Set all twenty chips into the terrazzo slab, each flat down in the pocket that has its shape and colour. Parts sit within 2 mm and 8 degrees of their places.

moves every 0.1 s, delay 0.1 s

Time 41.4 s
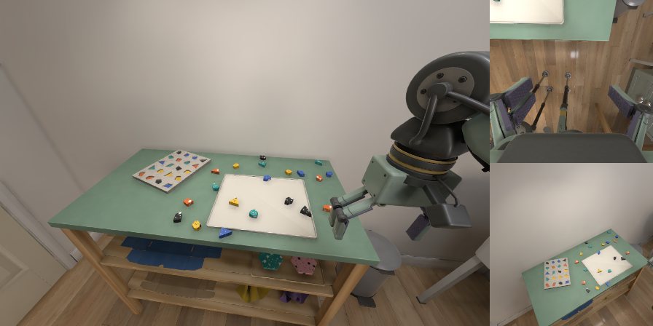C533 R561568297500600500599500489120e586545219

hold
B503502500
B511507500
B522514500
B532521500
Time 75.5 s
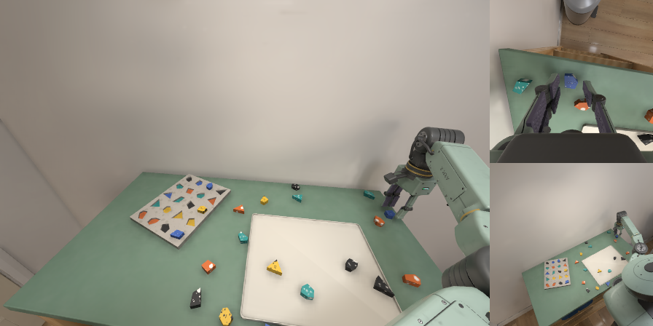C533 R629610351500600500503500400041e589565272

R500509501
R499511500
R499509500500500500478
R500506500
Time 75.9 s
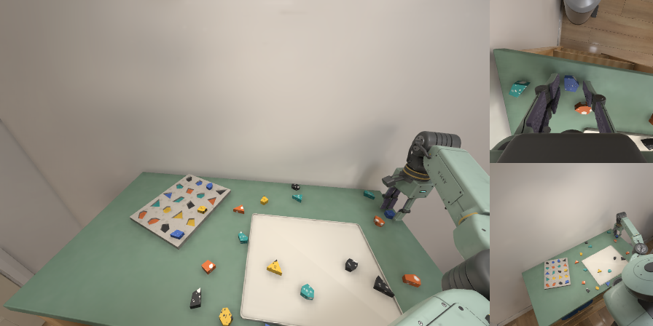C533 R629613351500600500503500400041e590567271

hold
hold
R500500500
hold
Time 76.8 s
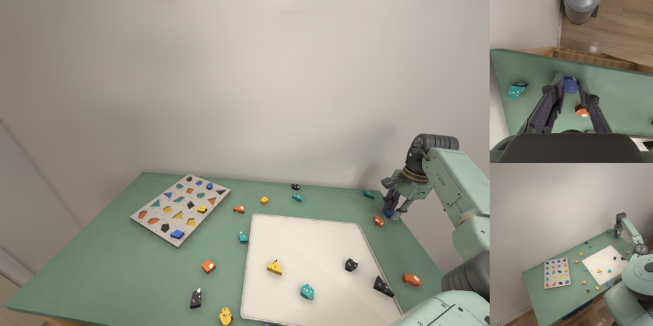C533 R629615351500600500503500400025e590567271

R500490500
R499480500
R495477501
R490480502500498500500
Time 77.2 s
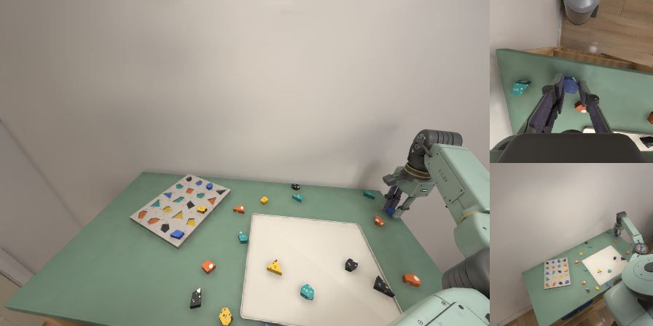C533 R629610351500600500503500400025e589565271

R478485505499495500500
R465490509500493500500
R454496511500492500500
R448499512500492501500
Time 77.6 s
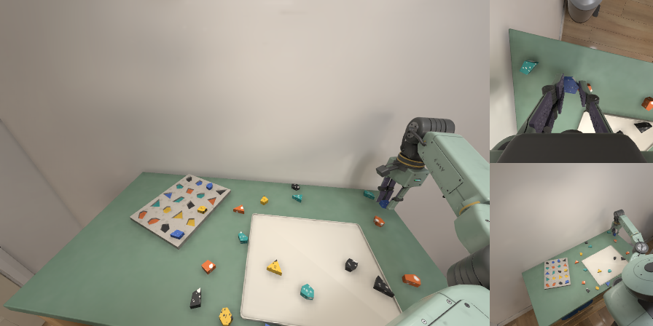C533 R619604354501600500510500400025e589562271

R446500513500492501500
R444500514500491501500
R446500513499491501500
R444500513500491501500
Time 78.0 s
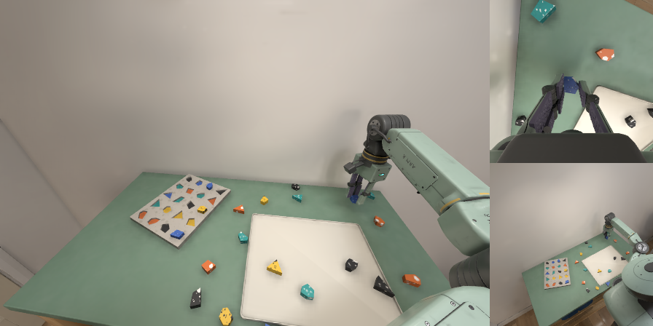C533 R596603359501600500522500402025e589561271

R444500513500491501500
R446499513500491501500
R444500514500491501500
R445500513500491500500
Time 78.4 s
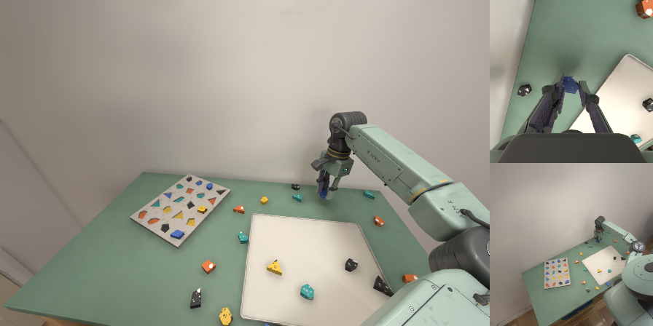C533 R572603365500600500536500407025e586561278

R446500513500491500500
R446500513500491500500
R445500513500491501500
R444500513500491501500
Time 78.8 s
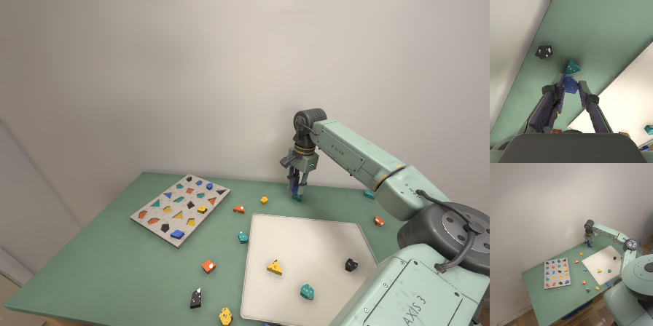C533 R548603371501600500548500412025e580560288

R446500513500491500500
R444500513500491500500
R445500513500491501500
R444500513501491501500
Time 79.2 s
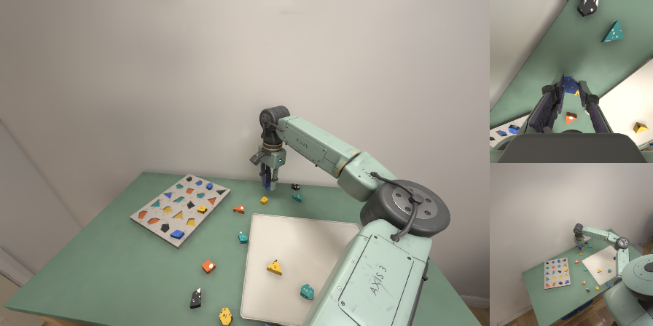C533 R523603376501600499559499420025e569559301

R445500513501491500500
R445500513501491500500
R445500513500491500500
R445500513500491500500
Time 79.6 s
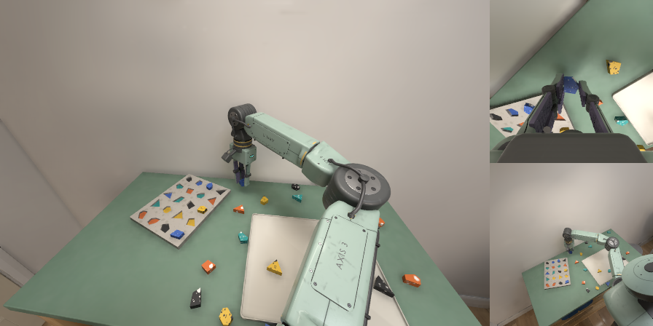C533 R499603382500600500570499428025e555558313

R444500513501491501500
R445500513501491501500
R448503513501491500500
R450506512501492500500
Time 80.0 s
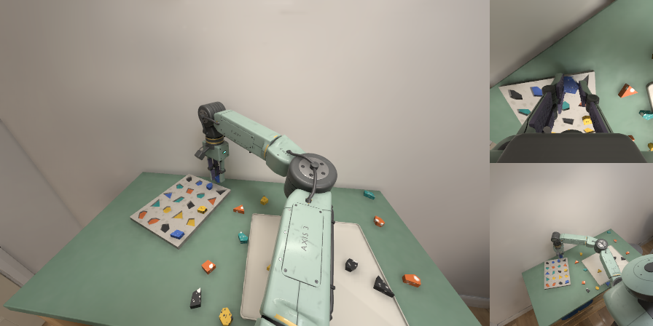C533 R475603388500600499579499439025e535559323

R459511510501493500500
R473513507501495500500
R487511504501497501500
R495508501
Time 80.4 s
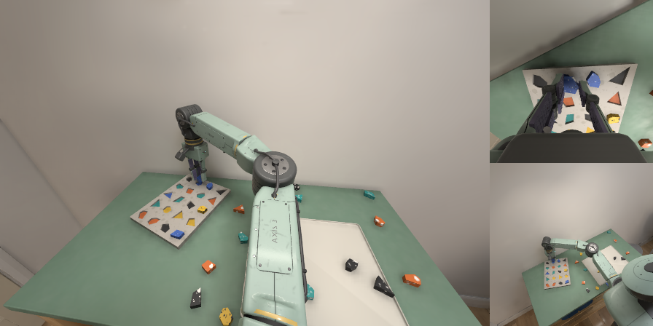C533 R457607392501600500585499447025e519561328

hold
hold
hold
R500500500
R500502500
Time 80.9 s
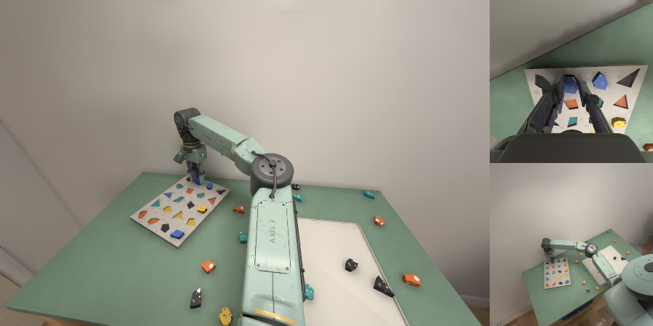C533 R456609392500600500586500448025e519562328

R500503500500501500500
R500504500
R500504500
R500505500
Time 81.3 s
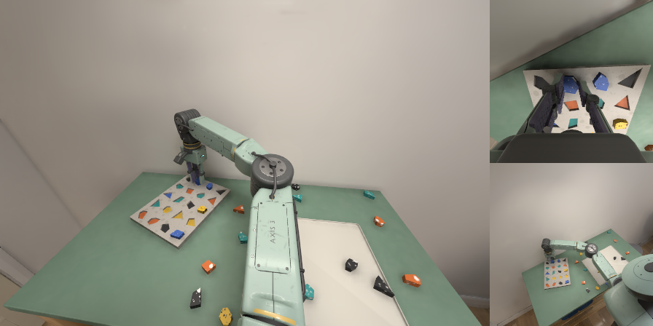C533 R456611392500600500585500448025e519562328

R500504500
hold
hold
hold
R500500500500500500514
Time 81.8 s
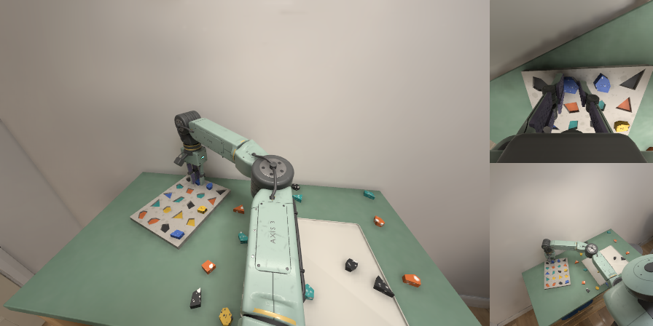C533 R456612392500600500585500448025e519563328

R500500500500500500507
hold
hold
hold
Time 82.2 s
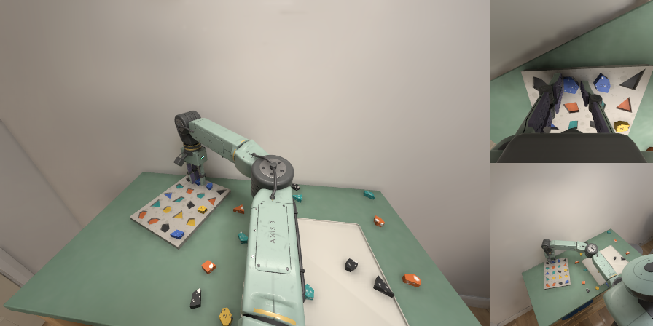C533 R456612392500600500585500448033e519563328

hold
R500494500
R501488500
R504486499
R509488499500501500525
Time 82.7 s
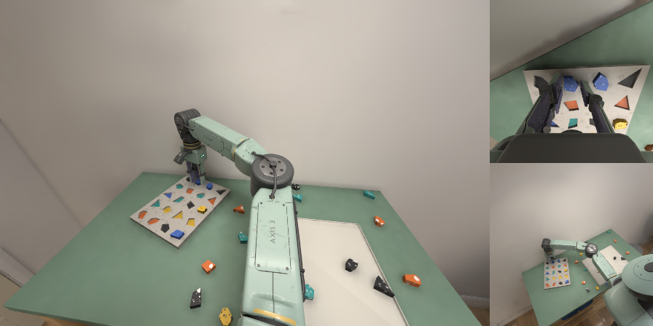C533 R456609392500600500585500447033e519562328

R522491498500502499500
R535494497501503499500
R545497496501504499500
R551499495501504499500
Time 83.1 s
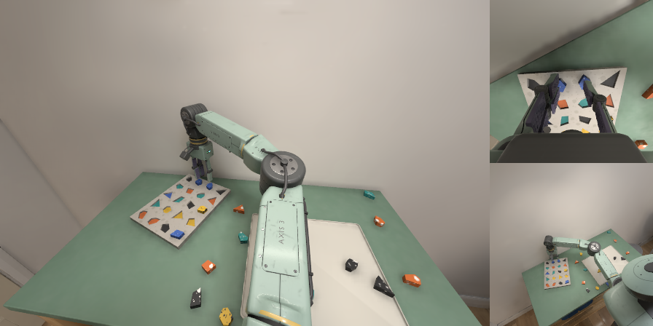C533 R465605391501600501584500445047e526560326

R554500495501504499500
R554500495500504499500
R554500495500504499500e537504482
R554500494501504499500
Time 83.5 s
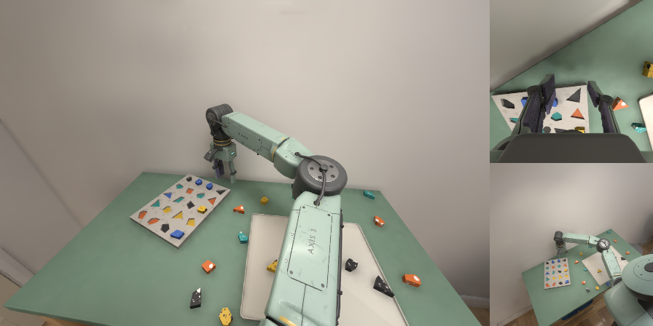C533 R488605389502600503580500440058e544559319

R555500494501504499500
R554500495500504499500
R554500495500504499500
R554500495501504499500
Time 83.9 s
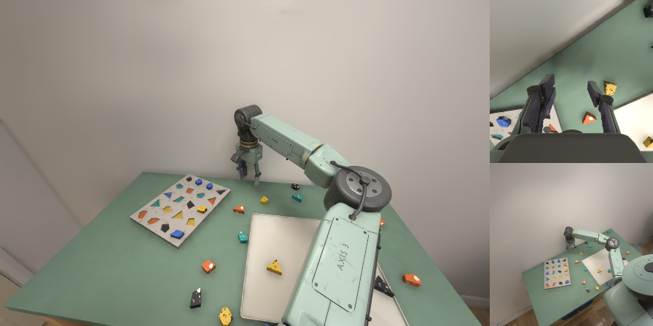C533 R511605387503600504576500435058e559560310

R553500494501504499500
R553500495501504499500
R553500495501503499500
R555500495500504498500
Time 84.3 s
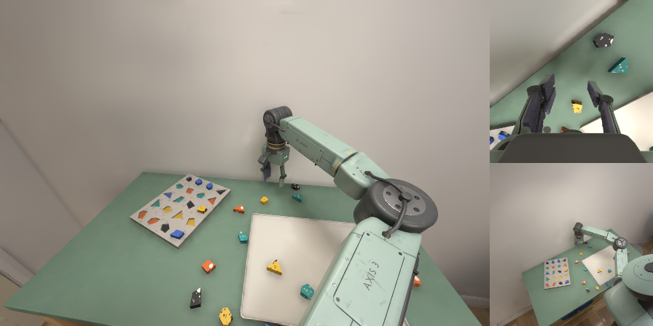C533 R535605384505600506572501431058e570560301

R552500495500504498500
R552500495501504498500
R554500494501504499500
R553500494501504499500
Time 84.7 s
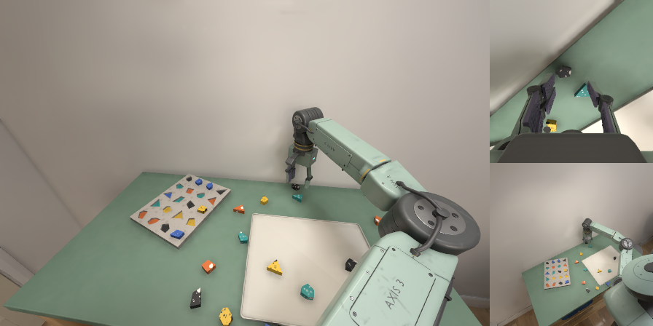C533 R559605382507600506568500427058e577561292

R554500495501504498500
R553500495501504498500
R555500494501504498500
R553500494501504499500
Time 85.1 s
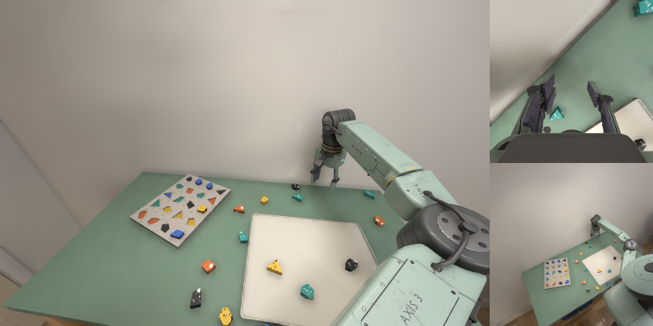C533 R582605380509599507564500423058e581561286

R553500495501504499500
R552500495501504498500
R552502495501504498500
R549504495501504498500
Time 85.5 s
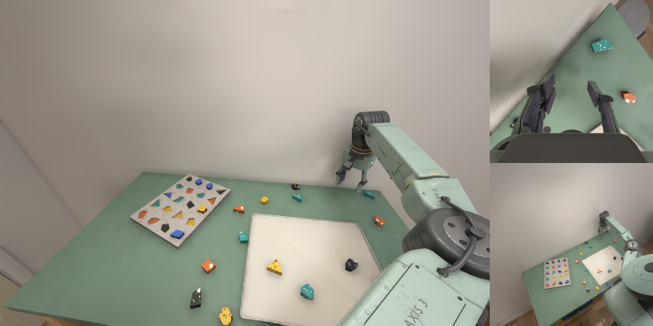C533 R605605377510599508559500419058e582562285

R539507497501503498500
R527508498501502498500
R515507499
R505505500
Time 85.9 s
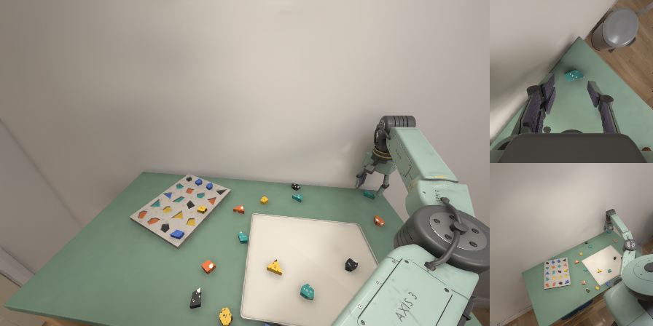C533 R623608375512599508555500417058e581563288

hold
hold
hold
R500505500
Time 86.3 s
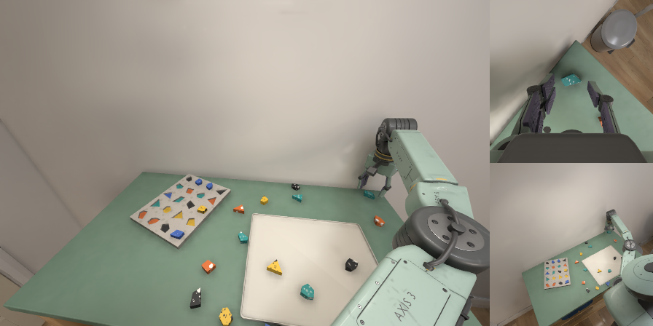C533 R624609375513599509555500417058e581564288

R500510500
R500512500
R500509500500501500478
R500506500
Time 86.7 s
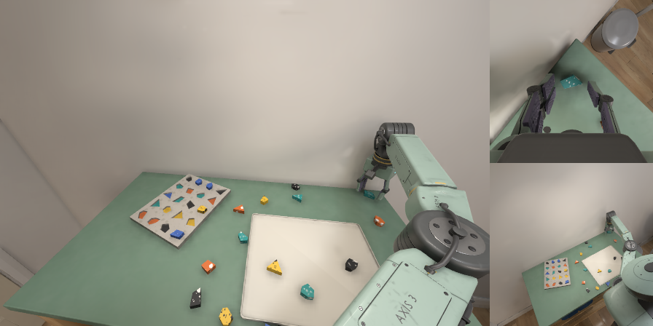C533 R624613375513599509555500417058e582566287

R500503500500500500500
hold
hold
hold
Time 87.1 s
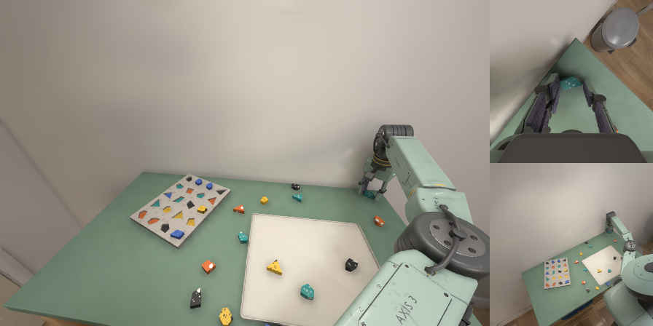C533 R624614375513599508555500416042e582566287

hold
R499500500500500500493
R499500500500500500504
R500500500
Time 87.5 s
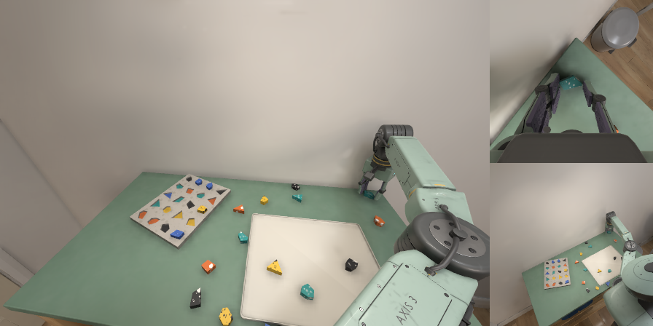C533 R624614375513599508555500416041e582566287

hold
R500495500
R500485500
R498478500
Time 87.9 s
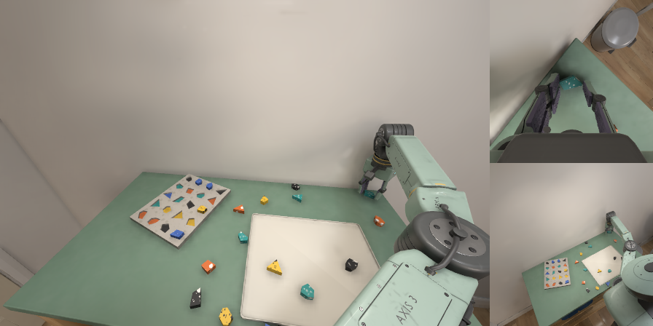C533 R624612375513599509555500416041e582566287

R494477500500502500500
R484482500500505500500
R471488499500508500500
R460493498500511500500
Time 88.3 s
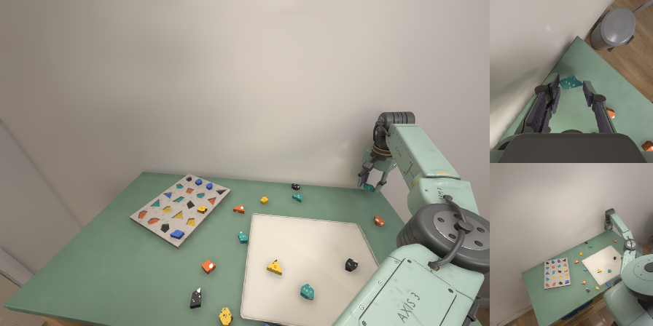C533 R619604375514599508550500414041e581562287

R452498498500512501500
R447500498499513501500e502498494
R445500498499513501500e500500499
R444500498500513501500
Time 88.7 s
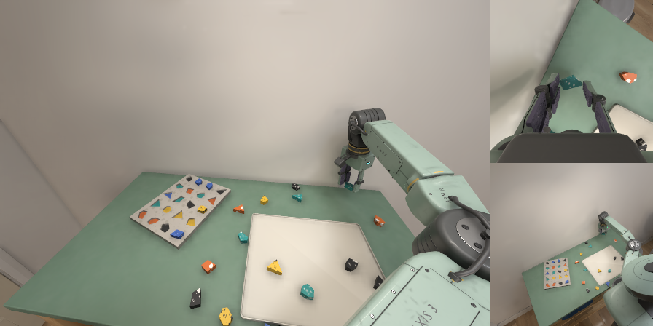C533 R598602374516599505534500406041e583559282

R444500498500513501500
R445500499500513501500
R445500499499514501500
R445500498499514501500
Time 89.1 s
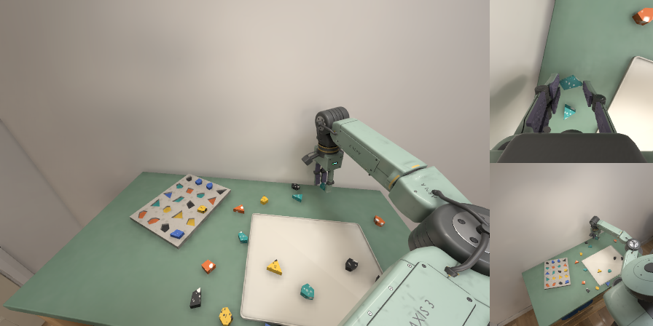C533 R574602373516599503515500401041e582558284

R445500498500513501500
R445500498500513500500
R445500499500513500500
R444501499500513501500
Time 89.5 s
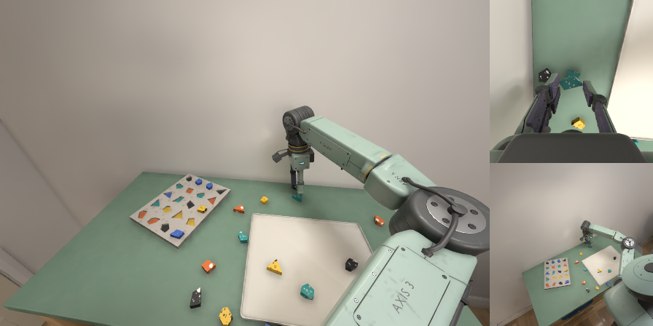C533 R550602373517599499494500400041e577555290

R445500498500513501500
R445500498500513501500
R445500498500513500500
R446500498500513500500
